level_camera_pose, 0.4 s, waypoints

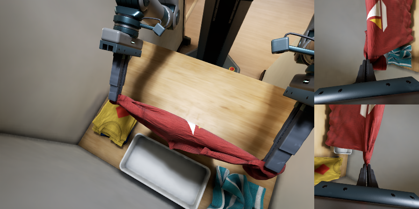R -172 417 175, -30 53 -79, -24 -85 -47, 4. L 176 353 -1, -38 53 -75, 24 85 48, 2. Camera 812, -12 94 33, 99 12 0
R457604294470553421476415453004 L544588250462553425524585548002

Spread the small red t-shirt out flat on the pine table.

R459614296470554421476416452001 L546598252462554425525584548000
